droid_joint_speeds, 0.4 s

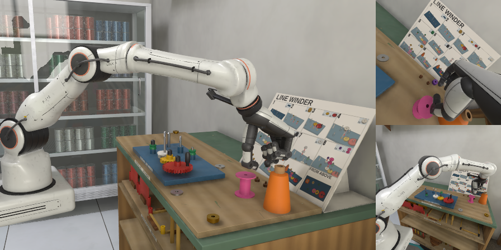R joints 55 44 55 12 73 -83, 583 -546 86, -1 1 -100, 100 -5 -1, 14, tips 24 41 155, 25 91 156, 9 61 105, -14 57 94, -30 56 84. Torso joints 290. Base. Camera -91 -1173 389, 55 81 -20, 83 -56 2

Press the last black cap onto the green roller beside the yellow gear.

[0.03, 0.41, -0.49, -0.05, 0.20, -0.16, 0.90, 0.000, 0.000, 0.000, 0.000, 0.000, 0.000, 0.000, 0.000, 0.000, 0.000, 0.000, 0.000, 0.000, 0.000, 0.000, 0.000, 0.000, 0.000, 0.000]
